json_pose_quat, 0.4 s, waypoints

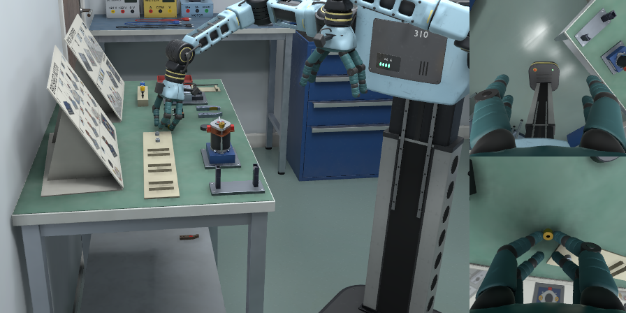R 343 -640 21, 24 -9 -97, 37 93 0, 13, tips 19 -14 132, 19 15 132, -19 14 131, -19 -14 132. L 408 -52 273, 0 0 -100, 0 -100 0, 112, tips 19 66 131, 19 -66 131, -19 -66 131, -19 66 131. Base. Camera 1591 556 657, -74 -55 -40, -60 80 2
{"right": {"position": [0.343, -0.640, 0.021], "rotation": [0.129, 0.187, 0.974, -0.023], "gripper": 0.013, "thumb": [0.019, -0.014, 0.132], "index": [0.019, 0.015, 0.132], "middle": [-0.019, 0.014, 0.131], "ring": [-0.019, -0.014, 0.132]}, "left": {"position": [0.408, -0.052, 0.273], "rotation": [0.001, -1.000, 0.000, 0.001], "gripper": 0.112, "thumb": [0.019, 0.066, 0.131], "index": [0.019, -0.066, 0.131], "middle": [-0.019, -0.066, 0.131], "ring": [-0.019, 0.066, 0.131]}, "base": [0.000, 0.000, 0.000]}

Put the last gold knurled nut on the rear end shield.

{"right": {"position": [0.343, -0.640, 0.033], "rotation": [0.129, 0.189, 0.973, -0.023], "gripper": 0.000, "thumb": [0.019, -0.010, 0.130], "index": [0.019, 0.009, 0.130], "middle": [-0.019, 0.009, 0.129], "ring": [-0.019, -0.011, 0.129]}}
